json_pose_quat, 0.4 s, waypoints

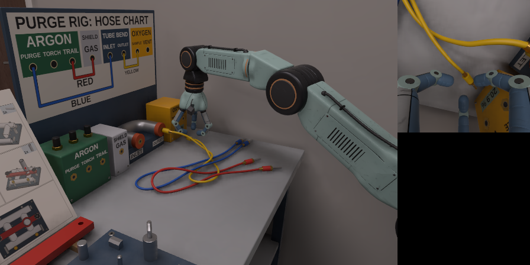R 624 -225 37, 6 -5 -100, 99 -10 7, 37, tips 0 -26 133, 23 13 133, -23 13 133. Base. Camera 142 628 419, 44 -82 -36, -88 -48 2
{"arm": {"position": [0.624, -0.225, 0.037], "rotation": [0.039, 0.743, 0.668, 0.007], "gripper": 0.037, "thumb": [0.000, -0.026, 0.133], "index": [0.023, 0.013, 0.133], "middle": [-0.023, 0.013, 0.133]}, "base": [0.000, 0.000, 0.000]}

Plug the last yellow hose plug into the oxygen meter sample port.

{"arm": {"position": [0.623, -0.227, -0.002], "rotation": [0.024, 0.734, 0.676, -0.059], "thumb": [0.000, -0.027, 0.133], "index": [0.023, 0.013, 0.132]}}
